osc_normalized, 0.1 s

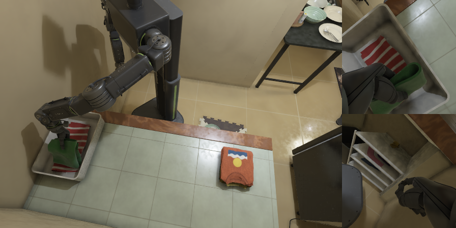R 181 -208 643, 0 0 -100, 74 67 0, 0, tips 28 66 79, 24 92 102, 4 34 54, -9 31 50, -19 31 46. L 639 193 1006, 50 66 -57, 35 45 82, 9, tips 14 -28 106, 17 -50 106, 4 -49 106, -10 -57 102, -25 -78 91. Base. Camera 395 719 1909, -29 -36 -89, -81 58 2

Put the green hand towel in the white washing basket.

[0.000, 0.000, 0.000, 0.000, 0.000, 0.000, 1.00, 0.000, 0.000, 0.000, 0.000, 0.000, 0.000, 0.000, 0.000, 0.000, 0.000, 0.000, 0.000, 0.000, 0.000, 0.000, -0.013, -0.017, -0.020, 0.006, -0.001, 0.002, 1.00, 0.000, 0.000, 0.000, 0.000, 0.000, 0.000, 0.000, 0.000, 0.000, 0.000, 0.000, 0.000, 0.000, 0.000, 0.000, 0.000, 0.000, 0.000]
